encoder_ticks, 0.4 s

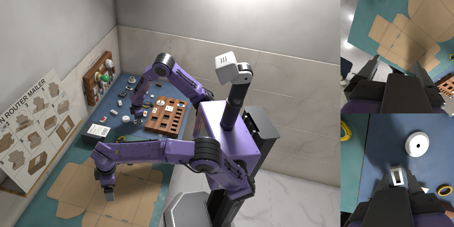R joints 137 11 -28 113 34 -31 -53, 402 -442 31, 0 0 -100, 16 -99 0, 50. L joints 148 2 19 80 12 -83 44, 554 140 273, 0 0 -100, 0 -100 0, 94. Torso joints 723. Base. Camera 473 655 1162, -18 -70 -69, -98 18 7
3605,2170,1731,3329,2440,1692,1444,50,3733,2066,2265,2964,2182,1106,2544,94,723,0,0,2048

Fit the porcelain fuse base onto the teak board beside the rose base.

3598,2175,1734,3326,2440,1700,1441,50,3733,2066,2265,2963,2182,1106,2544,94,723,0,0,2048
